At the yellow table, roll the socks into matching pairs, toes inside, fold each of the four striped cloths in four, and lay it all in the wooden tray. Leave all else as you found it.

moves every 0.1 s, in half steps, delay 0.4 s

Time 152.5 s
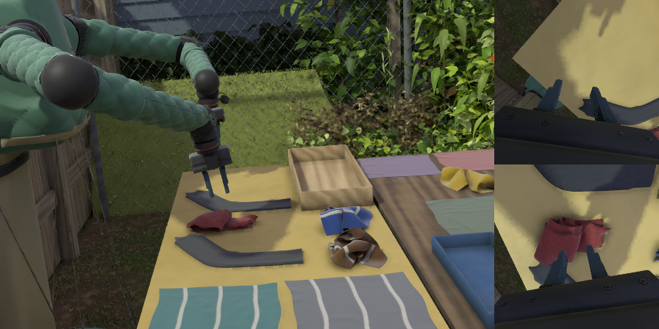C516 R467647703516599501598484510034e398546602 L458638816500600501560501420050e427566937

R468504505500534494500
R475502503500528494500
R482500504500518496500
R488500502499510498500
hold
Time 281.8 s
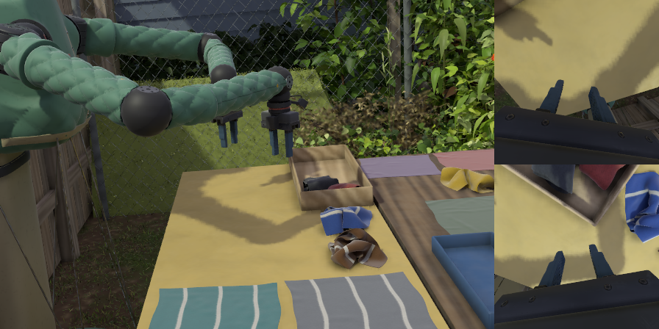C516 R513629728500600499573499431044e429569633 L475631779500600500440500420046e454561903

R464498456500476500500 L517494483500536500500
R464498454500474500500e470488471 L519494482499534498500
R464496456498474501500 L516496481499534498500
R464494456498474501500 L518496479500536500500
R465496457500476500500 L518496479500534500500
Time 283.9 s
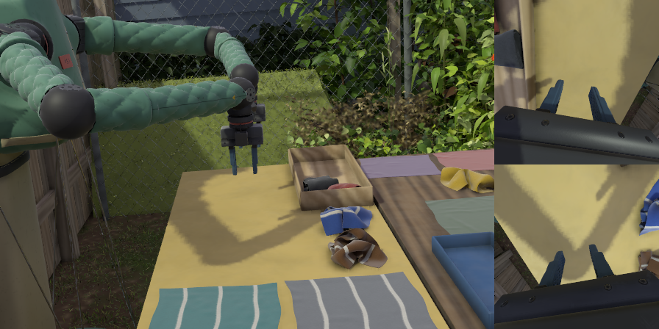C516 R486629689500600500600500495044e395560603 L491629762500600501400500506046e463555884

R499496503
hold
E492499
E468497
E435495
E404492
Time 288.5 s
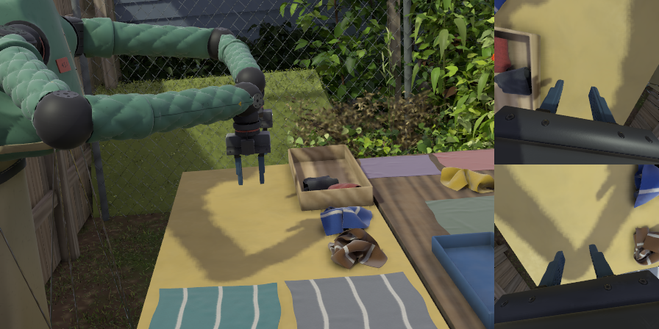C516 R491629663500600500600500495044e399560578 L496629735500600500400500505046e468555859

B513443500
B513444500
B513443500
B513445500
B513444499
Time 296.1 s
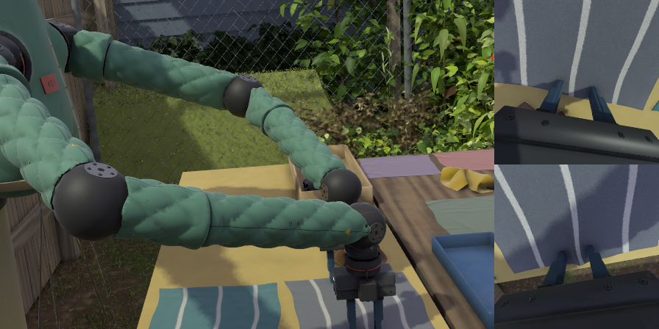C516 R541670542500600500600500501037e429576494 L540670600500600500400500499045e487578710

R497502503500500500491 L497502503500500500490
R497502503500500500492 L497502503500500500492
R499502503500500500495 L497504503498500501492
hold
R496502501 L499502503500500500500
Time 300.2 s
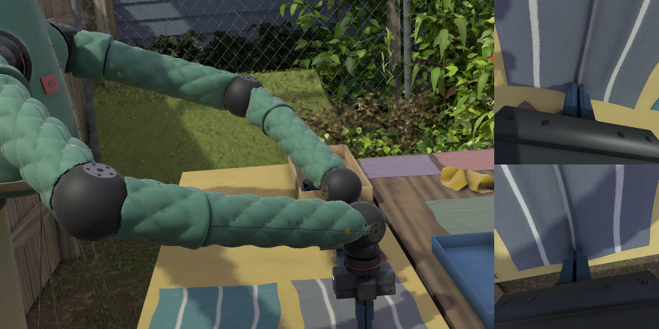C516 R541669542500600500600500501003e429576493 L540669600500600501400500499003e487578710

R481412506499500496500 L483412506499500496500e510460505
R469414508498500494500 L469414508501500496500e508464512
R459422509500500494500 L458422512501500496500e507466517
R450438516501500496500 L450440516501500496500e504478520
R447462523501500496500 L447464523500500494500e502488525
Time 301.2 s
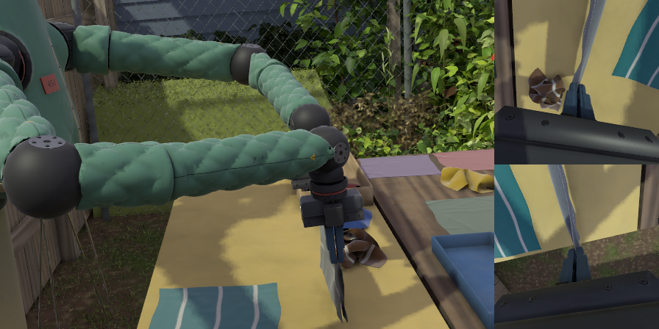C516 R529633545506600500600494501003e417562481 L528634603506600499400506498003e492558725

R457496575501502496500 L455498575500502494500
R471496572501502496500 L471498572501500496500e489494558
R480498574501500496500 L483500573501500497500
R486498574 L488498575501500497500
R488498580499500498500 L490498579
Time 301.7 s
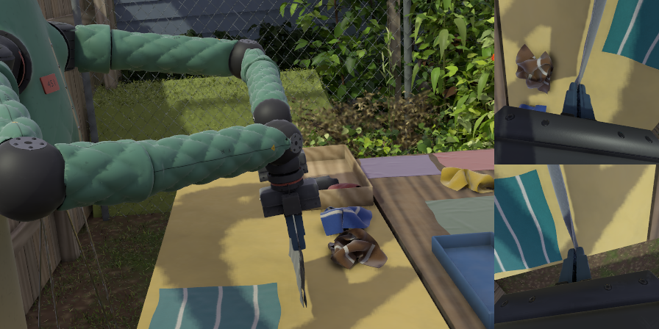C516 R513632560512599500599488501003e411561478 L512632619512599499401512499003e490557743

R490498581499500498500e553518535 L490498581499500498500
R492498585501500496500 L492498585
R493498584 L494498586501500497500
R492498587499500496500 L495500588501500497500e470494571
R495498588 L497500587501500496500e468492569
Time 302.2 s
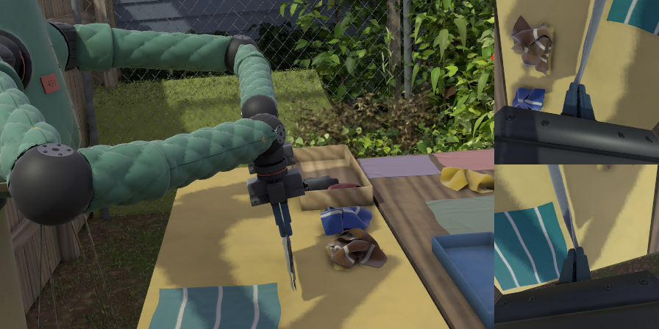C516 R507632582515599500599485500003e418565483 L507632640516599500401516499003e486555762

R497500589501500497500 L498498587e464490572
R498500587501500497500 L498498587501502497500
R498498587501500496500 L498500587501502497500
R501498588 L499500589
R500498586499500498500e559518565 L500500586499500498500
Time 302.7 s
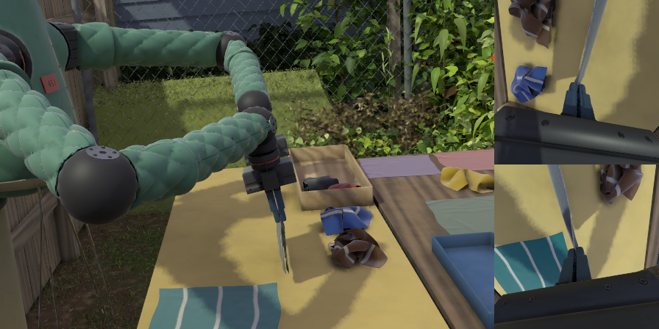C516 R506632604518598500598482500003e432570494 L506633662518598500402518499003e477553782

R502500584499500496500e557516568 L504500583499500496500
R504500583e554518569 L504500583
R503502581e549522568 L503500581501500497500
R504500583501500497500e549520573 L505500582501500497500
R503502581501500496500e546518571 L503502581501500497500
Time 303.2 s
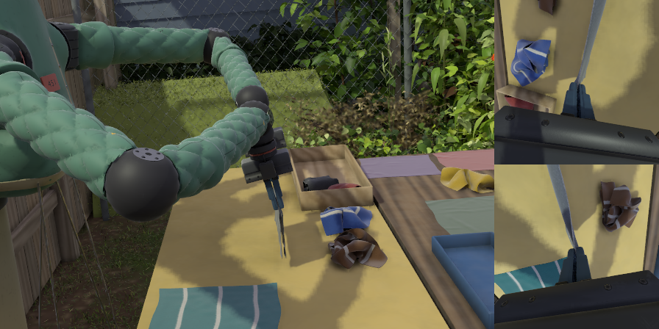C516 R506633627520598500598480500003e446576508 L506633685520598499402520500003e464551802

R504502578 L502502579501498496500
R504502578501500497500 L502504579e448494548
R502502579501500496500 L502504579501500497500e452490541
R502504577 L504502578
R502504579 L504504578501500497500
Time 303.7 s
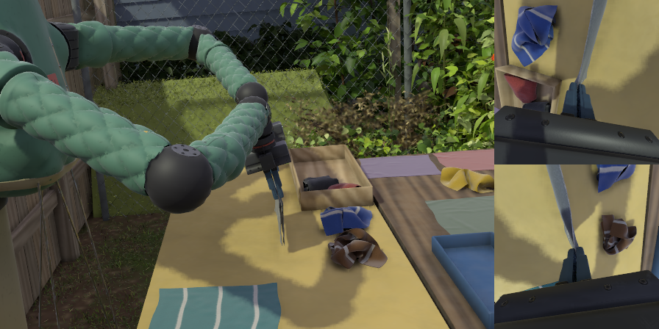C516 R507634649523597500597477500003e458580526 L507634707523597499403523500003e449549818

R504504577501500497500 L503504575499500496500
R503502560 L503502560
R500500540 L501500542
R499498517499500498500 L500498519
hold
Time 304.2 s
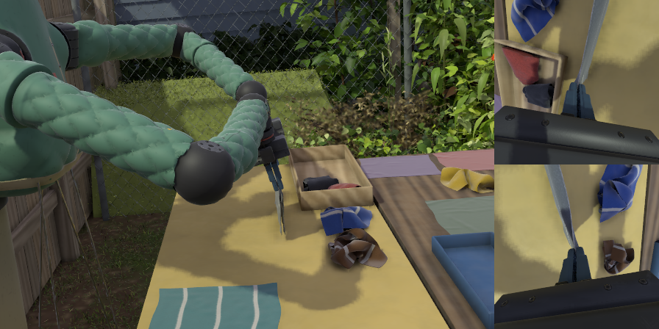C516 R508635670524597500597476500003e467584545 L508636728525597500403525500003e434547831

R497498499
hold
hold
hold
R497496497 L497496497
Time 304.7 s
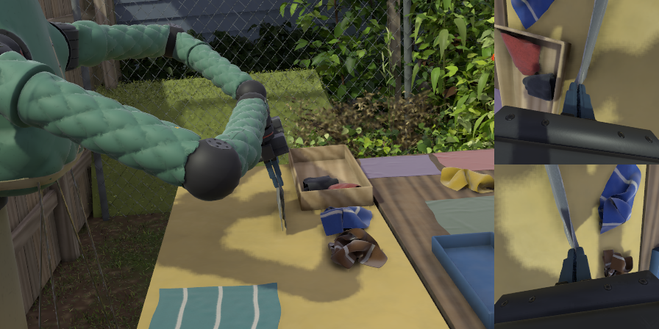C516 R509636678526597499597474500003e470585554 L509637736525597499403525500003e426546836

L498496494
hold
hold
hold
hold
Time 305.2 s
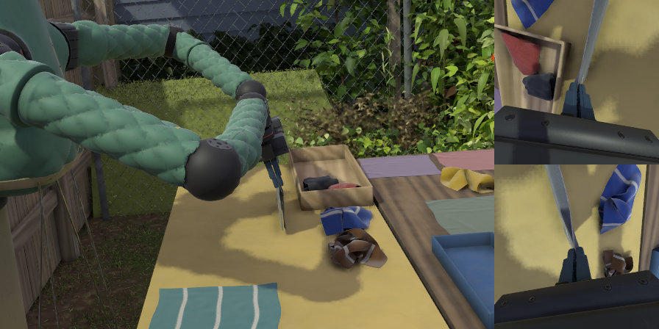C516 R509636678526597499597474500003e471585554 L509637736525597499403525500003e426546836

hold
hold
hold
hold
hold
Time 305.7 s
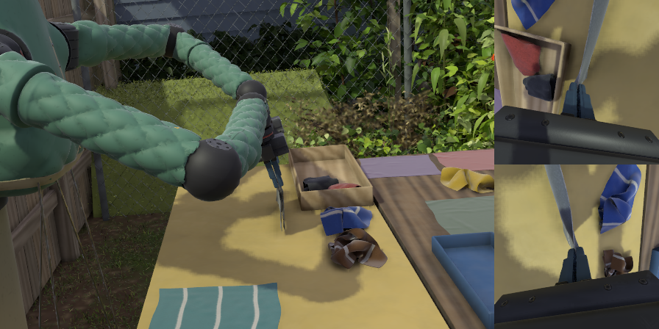C516 R509636678526597499597474500003e470585554 L509637736525597499403525500003e426546836

hold
hold
hold
hold
hold
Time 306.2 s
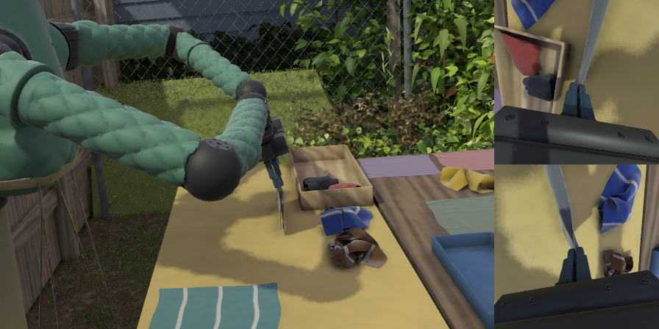C516 R509636678526597499597474500003e470585554 L509637736525597499403525500003e426546836

R489506497501500496500 L489504499501500496500
R479514499502500493500 L479512499501500491500
R468522500501500489500 L466520498501500489500
R460528500500500487500 L458526499500500487500e485512507
R456532500500500485500 L456530501501500485500
R458530499501500483500 L456530501501500483500
R456532500501500483500e492520501 L455530498499500484500
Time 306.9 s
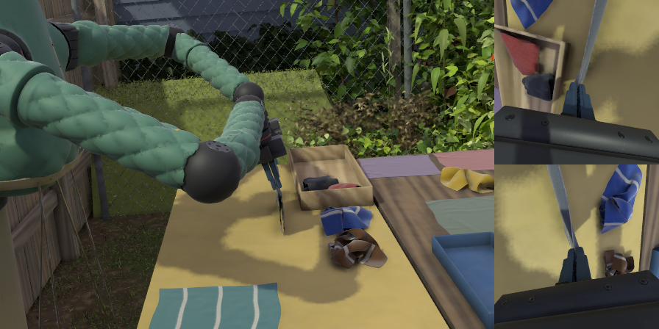C516 R507638678528596500596472500003e470587553 L507638736528596500404528500003e425547836

R456532500500500485500 L456530500499500484500
R458530499500500485500 L456532500501500485500
R458532499500500485500 L458532499501500485500
R458534499500500485500 L460532498500500485500
R458536499500500485500 L460534498500500485500
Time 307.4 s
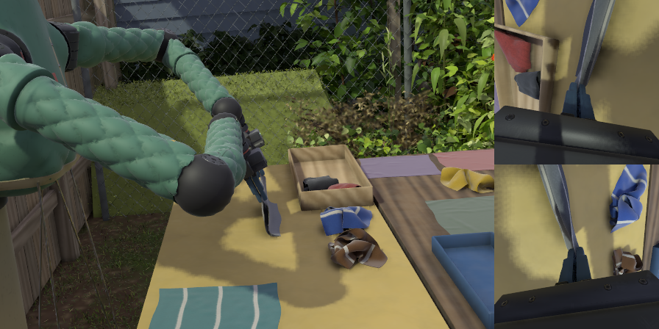C516 R496646678541591500591459500003e467592552 L497646736541591500409541500003e418551839

R461536498500500485500 L460536498500500485500
R462536500500500485500 L462538500500500485500e494520500
R462538500500500487500 L462538500500500487500
R464534499501500489500 L464534499501500489500
R470530499499500492500 L470528499499500492500
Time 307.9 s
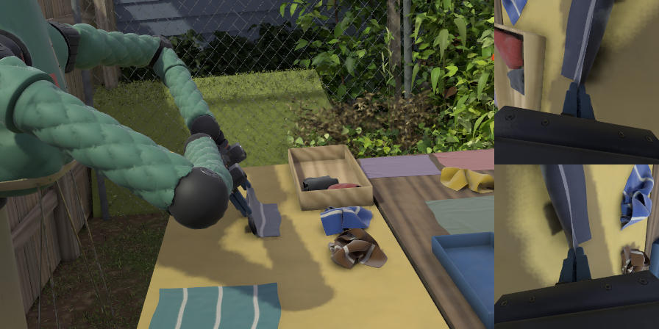C516 R486656678552585500585448500003e463599552 L486655736552585500415552500003e412557841

R479520499500500494500 L479520499
R489508499 L489508499
hold
hold
L497498499501500497500
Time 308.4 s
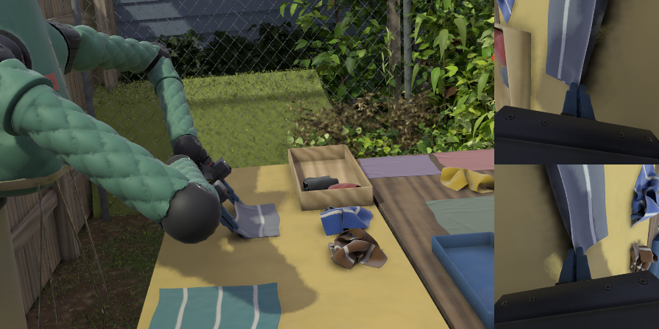C516 R477665678561579500579439500003e459607554 L477665736561579500421561500003e410563841

hold
hold
hold
hold
hold
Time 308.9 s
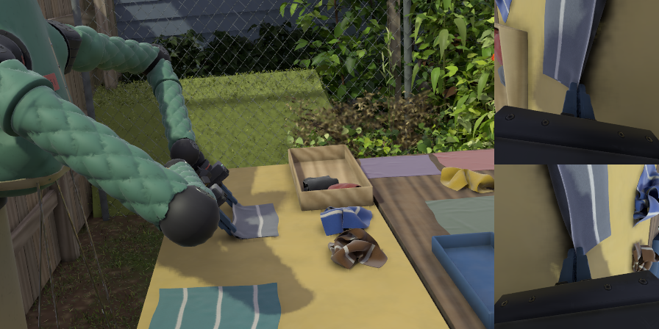C516 R476667678562579500579438500003e459608554 L476667736562578500422562500003e409563841

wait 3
R487494500500500500517e504496505 L489494499501500502518
R477492499501500502500e504496507 L479490499
R472490498e502500506 L472488498501500502500
R472490498499500504500e497506505 L470490499499500503500
R472488498e497506505 L472490498499500504500
R476490497501500504500 L474490498
R484494497501500502500 L485492499501500502500
hold
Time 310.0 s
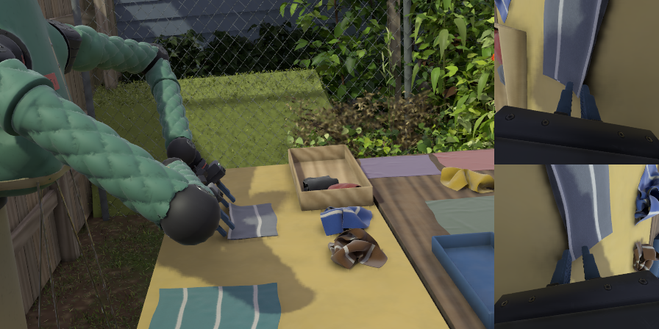C516 R472666678561579500579439500020e459607555 L473666736561579500421561500021e408563842

hold
L497498499
R497492499501500502526 L497494497501500502525
R491474492500500506500 L491474490501500508500
R486454483500500515500 L486454483500500515500
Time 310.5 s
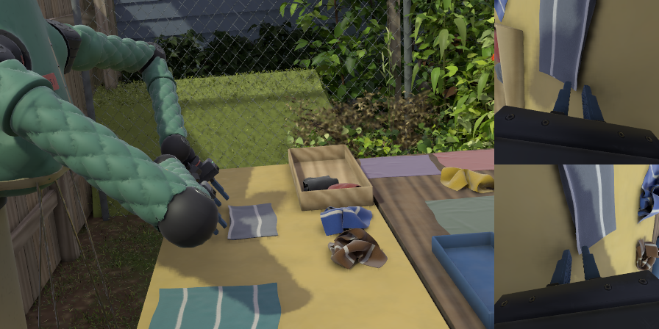C516 R468664678559581500581441500020e458609555 L468664736559581500419559500021e406562843

R484440471501500523500 L484440471500500521500
R485438459500500527500 L485438459500500527500
R489452447499502523500e496466447 L490450444502502525500e564490477
R496468436500502519500e488468437 L496466434502502518500
R499478425500502515500e477468423 L501476424500502515500
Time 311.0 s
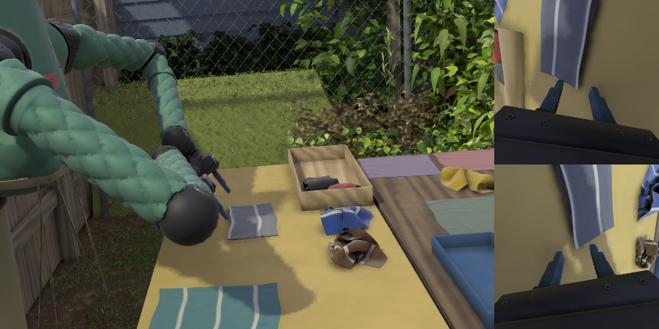C516 R466658676553585500585447500046e458607553 L466658734553585500415553500046e406560843

R496482415500502515500 L500480416500500515500
R497482406500502515500 L502482407500500515500
R497484400500502515500 L501484399500502515500
R499486398500502513500 L502484396500502515500e607518413
R500488395500502515500 L501488392500502515500e606516405
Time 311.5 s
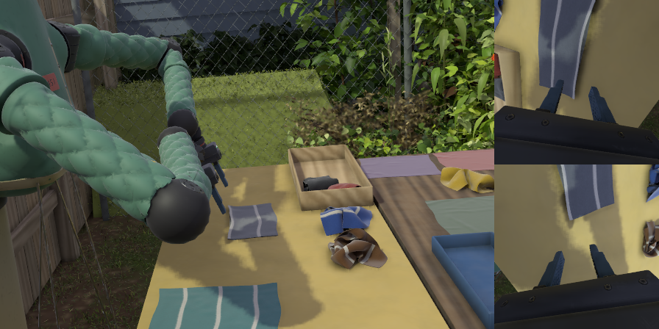C516 R465649662537593500593463499046e456599537 L465649720538593500407538501046e421559837

R500490395500500515500 L502490394502502512500e597520402
R499490393500502515500 L503492392500502513500e589522398
R496494396500502513500 L502494396500502515500
R497496398500502513500 L501494399500502513500
R496496403501500510500e428452433 L498496402499502511500
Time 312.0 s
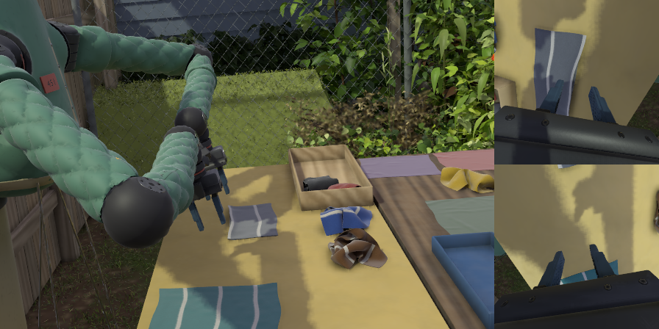C516 R465645634524597500597476497046e442589512 L467645692524597500403524503046e448564817

R497498404501500508500e430452439 L497498406501500508500
R496498403500502506500 L499498406500500506500
R496498403500502506500 L499500404499500504500
R496498403500500506500 L499500404499500504500e540518401
R496500403500500506500 L499500404500502506500e537514400
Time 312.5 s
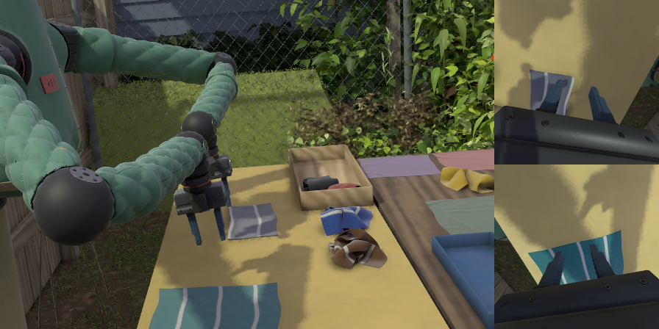C516 R465645607513599500599487496046e423577490 L468645665513599500401513504046e468570791

R497502404500502506500 L497500406500502506500e530514404
R497502406500502506500 L498502408499500504500e524520404
R495500407500500506500 L495502407499500504500e519520403
R495502411499500504500 L497502411500502506500e517516408
R495502413499502504500 L495502411498502507500
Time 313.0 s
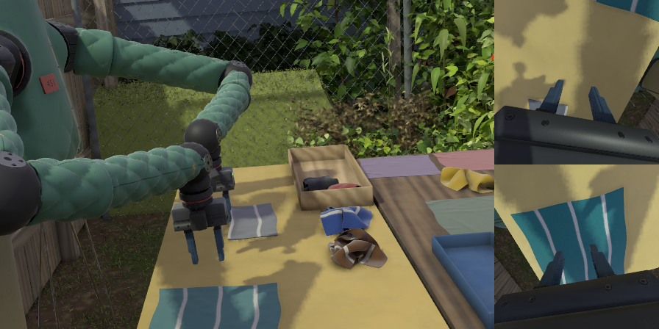C516 R465645583508600501600492496046e402565475 L468645642508600500400508504046e480575765

R494506416498502507500 L496506415499500504500
R493512425 L493514420499500503500
R495522432499500503500 L493522427499500503500
R495528451 L495528445
R497526470 L497526463
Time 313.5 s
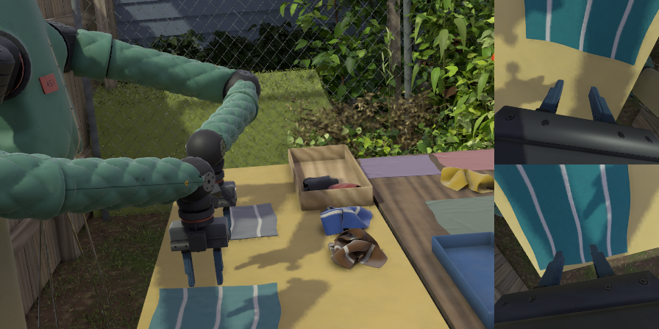C516 R465647556502600501600498494046e384556467 L468647615502600500400502505046e485579741

R496516487 L497516484
R497502497500500500500 L497504497
hold
hold
hold
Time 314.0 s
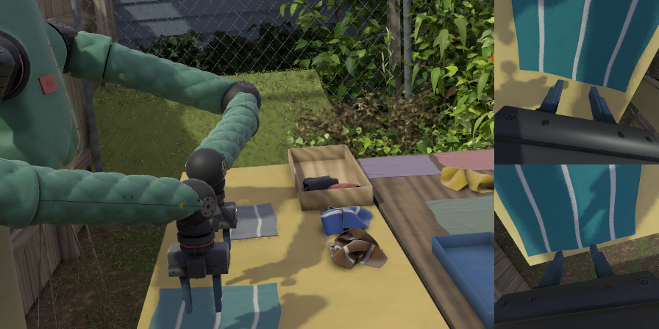C516 R464653542500600500600500494046e375553465 L467653599500600501400500505046e485585724

hold
R499498504 L499498503
L499498504
hold
hold
hold
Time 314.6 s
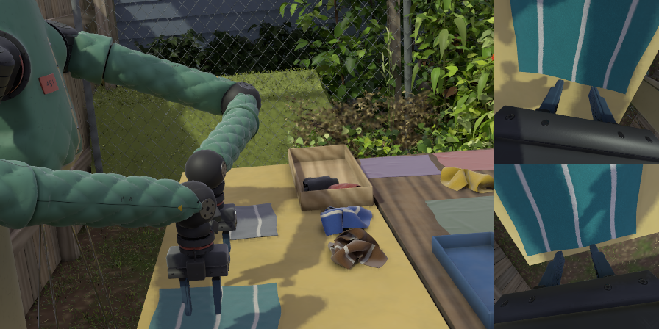C516 R464654542500600500600500494046e375553465 L467654599500600500400500505046e485585723

hold
R499508503 L498508501
R499522503 L498520501
R498536501 L499534503
R497542499 L499542503e493518490
R497546499 L498548501
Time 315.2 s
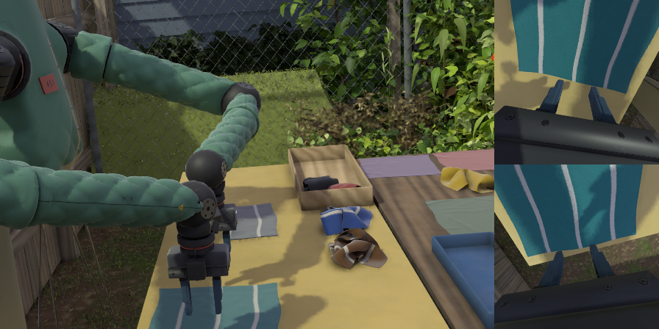C516 R464654542500600500600500494046e375553465 L467654599500600500400500505046e485585724

R498544501 L497546499
R498536501 L498538501
R500524500e518508505 L499524503
hold
R497500503 L499500503
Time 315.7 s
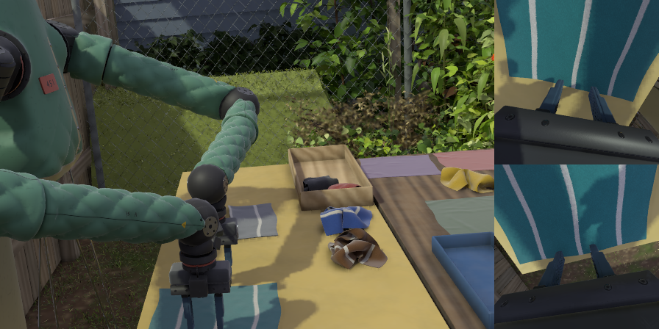C516 R464663542500600501600500494046e377556466 L467663599500600500400500505046e483589723

hold
hold
L498498501
R498500501 L499500503
R498502501 L499502503
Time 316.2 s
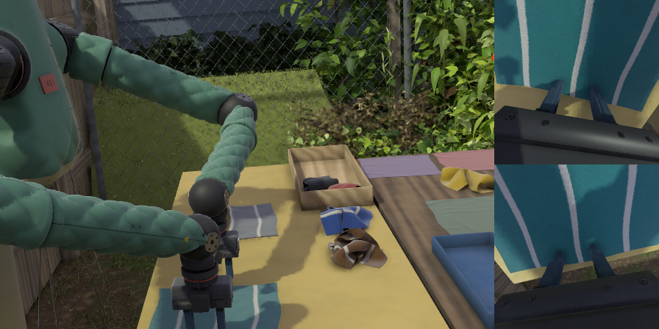C516 R464670542500600500600500494046e379558467 L467670599500600500400500505046e482592722

R499502503 L499504503
R499502503
hold
L498502501
hold
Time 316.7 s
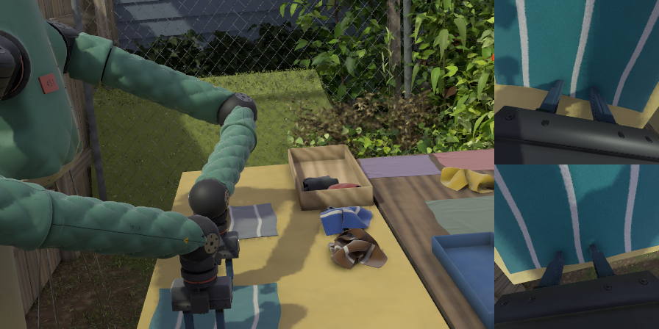C516 R464670542500600500600500494046e380558467 L468670599500600500400500505046e481593722

hold
R498502501500500500490 L499502503500500500490
R498502501500500500490 L499502503500500500490
R498502501500500500490 L499502503500500500490
R499502503500500500490 L497502503500500500490
R499502503500500500490 L497502503500500500490
R499502503500500500490 L499502503500500500490
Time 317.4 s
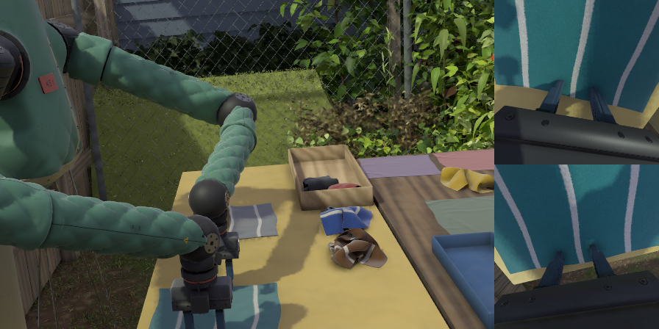C516 R464670542500600500600500494037e380558467 L468670599500600500400500505046e481593722

R498502501500500500490 L499502503499500498490
R496500501500500500492 L498502501499500498490
R496502501500500500492 L496502501500500500492
L499502503500500500493
R499502503500500500495
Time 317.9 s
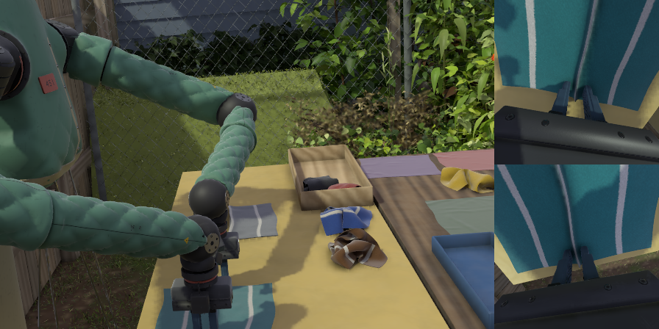C516 R464670542500600500600500494017e380558467 L468670599500600501400500505017e481593722

hold
L499504503500500500495
hold
L499502503
hold
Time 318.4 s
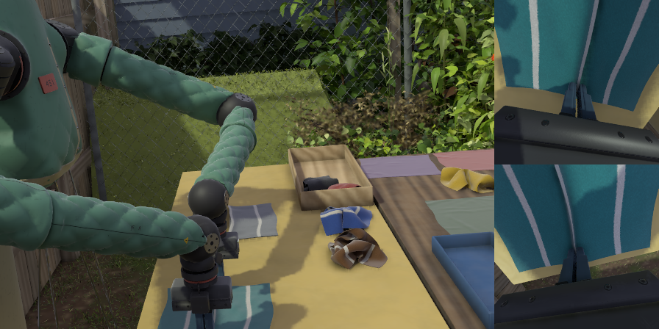C516 R464670542500600500600500494003e380558467 L467670599501600501400501505006e481593722

hold
hold
R498500501
hold
R499502503
L499504503
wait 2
R499482503 L499482503
R499458503 L499460503498500501500
R499432503 L499434504
R499418504 L498420507
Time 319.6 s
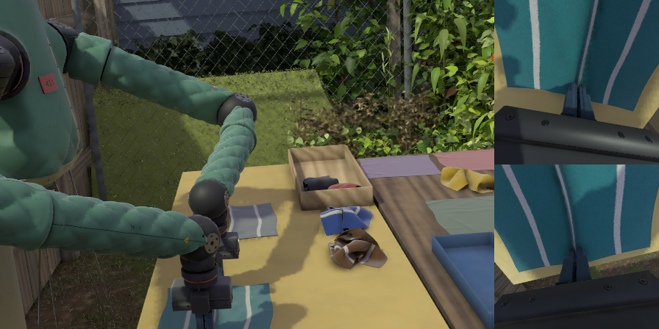C516 R464670542500600500600500494003e380558467 L467670599500600501400500505003e481593722

R502416506499500498500 L501416508
R507422508 L505420509499500498500
R520424517501498496500 L520424517499500496500e518452509
R535424524500498494500 L533424525500500494500e517450520
R549430535500498494500 L548430537500498494500e514452529
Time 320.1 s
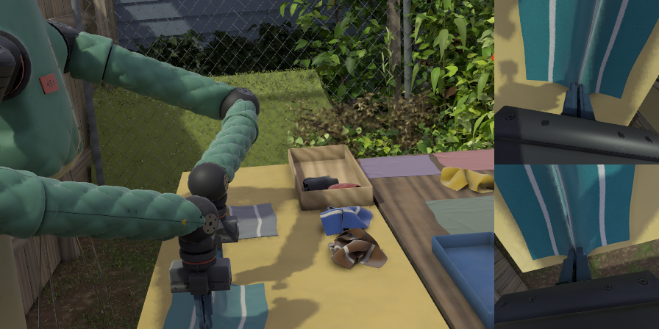C516 R465661542500600500600500494003e376554466 L468661599500600500400500505003e484588724

R557438540498498494500 L552442544500498494500
R558458544498498494500 L555460547500498494500
R557476547499500492500 L553476548500498494500
R555490547499500492500e570518522 L552490551500498494500
R557494553499498492500 L553494554499500492500
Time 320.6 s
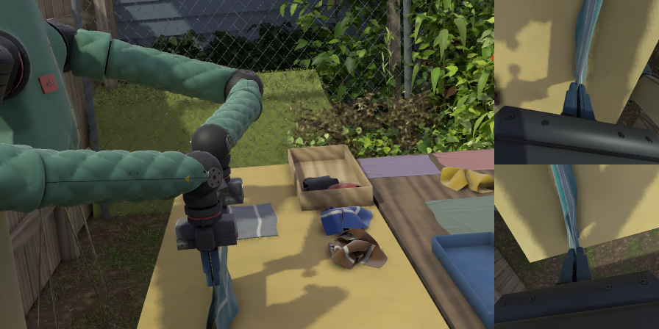C516 R472639547504600501600496496003e378551466 L475639605504600499400504505003e487576730

R557494559499498492500 L555496560499500492500
R558496561498500492500 L554498564502498493500
R560496563498500492500 L557496566500498494500
R559496565500498494500 L559498565500498494500
R558496563500498494500 L559498565499498492500e489488550
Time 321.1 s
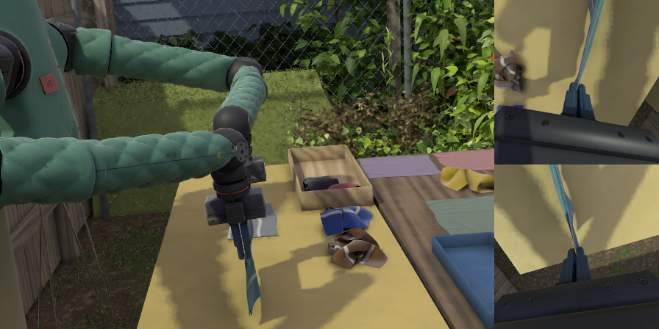C516 R487633559510599500599490497003e395555471 L489634617510600499401510504003e487569744

R558496561499500492500 L556498564501500491500e489486545
R557504559498500488500 L556504562500500487500e488490542
R552510557500500485500 L552510557500500487500
R542512545500500487500e550520537 L543512547500500487500
R527508531499500490500 L529508533499500490500
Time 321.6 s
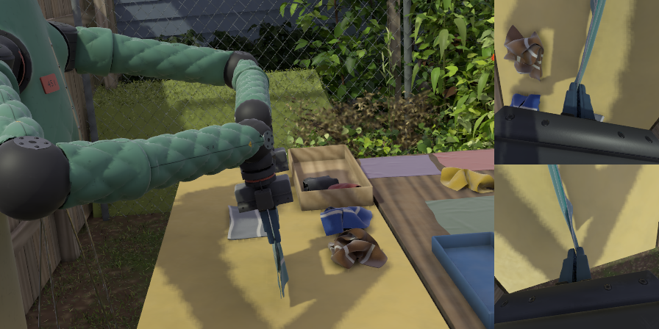C516 R503633576516599500599484498003e414562480 L504634634515599499401515502003e484566759

R513504515 L514502517
R502502506 L502498508
hold
hold
hold
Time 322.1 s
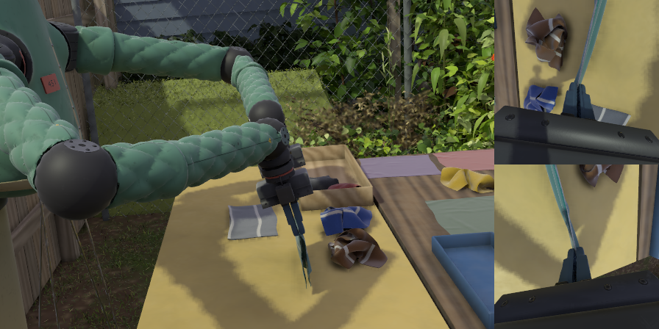C516 R515635589525597500597475498003e426566488 L517636646525597499403525502003e481564770

hold
R490504501499500496500 L489506504501500497500
R480514502500500494500 L478514503502500493500
R467524502499500490500 L465522503501498489500
R459528505498500488500 L459526505500498487500
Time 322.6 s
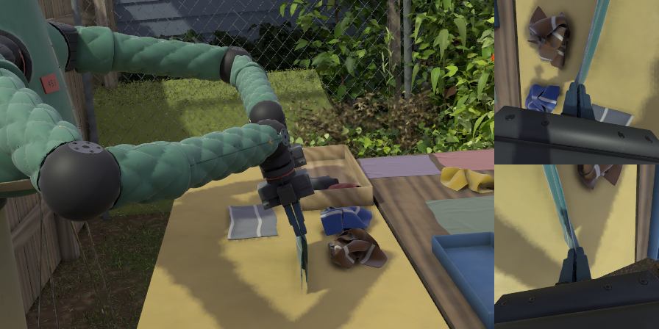C516 R516636589526597500597474498003e427567489 L517636647526597499403526502003e480564771

R456530506500500485500 L456528506500500485500
R456530506499500484500 L456530506501500485500
R457530503499500484500 L455530504501500483500e496526493
R456530501499500484500 L455530504499500484500e496524493
R455532504499500484500 L457532503499500484500
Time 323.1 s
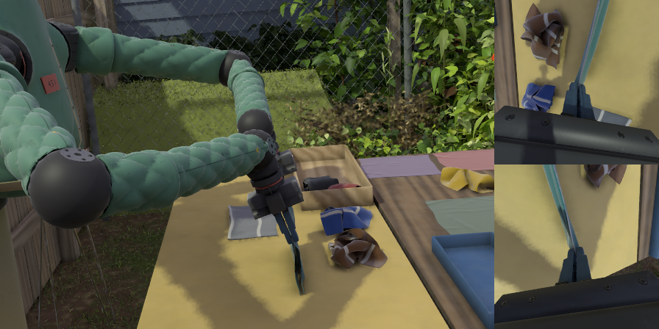C516 R511640590531595500595469498003e422569487 L513640647531595499405531502003e479567771

R457532503499500484500 L459532505500500485500
R459534503500500485500 L459534505500500485500
R459536505500500485500e480520498 L458538505500500485500
R461536502500502485500 L461538504500500485500
R461536502500500485500 L461538504500500485500
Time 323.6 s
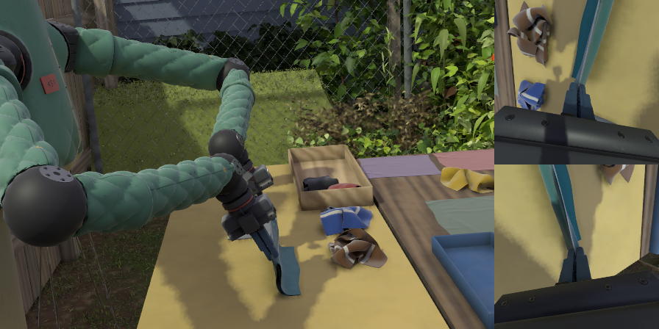C516 R499650590545589499589455498003e414574483 L500650648545589499411545502003e478574771

R461538502498500488500 L463536503500500487500
R463536503499500490500 L461536504501500489500e494530483
R472528503499500492500 L472528503501500491500
R480520502 L480520502
R490508501499500498500 L488510502499500498500
